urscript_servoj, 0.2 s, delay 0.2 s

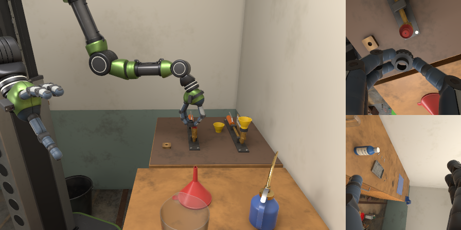R joints 15 -20 137 -1 -81 0, 486 -343 381, 93 -27 -24, 23 -7 97, 126, tips 0 -75 146, 12 74 147, -12 74 147. L joints 10 11 83 12 -60 159, 572 282 145, -8 1 -100, 99 -15 -8, 25, tips 0 22 145, 12 -20 146, -12 -21 147. Torso joints 829. Base. Camera 876 -668 582, -35 86 -38, 93 38 -1
servoj([0.2682, -0.3575, 2.3947, -0.0102, -1.4104, 0.0075]) # right
rq_move(0) # right
set_thumb([0.000, -0.075, 0.146]) # right
set_index([0.012, 0.074, 0.147]) # right
set_middle([-0.012, 0.074, 0.147]) # right
servoj([0.1673, 0.1897, 1.4400, 0.2123, -1.0532, 2.7761]) # left
rq_move(204) # left
set_thumb([0.000, 0.022, 0.145]) # left
set_index([0.012, -0.020, 0.146]) # left
set_middle([-0.012, -0.021, 0.147]) # left
set_torso([0.829])
set_base([0.000, 0.000, 0.0000])

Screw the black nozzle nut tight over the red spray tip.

servoj([0.2722, -0.3576, 2.3950, -0.0049, -1.4106, 0.0056]) # right
servoj([0.2351, 0.2254, 1.4150, 0.2490, -1.0837, 2.7038]) # left
rq_move(234) # left
set_thumb([0.000, 0.010, 0.141]) # left
set_index([0.012, -0.010, 0.144]) # left
set_middle([-0.012, -0.010, 0.143]) # left
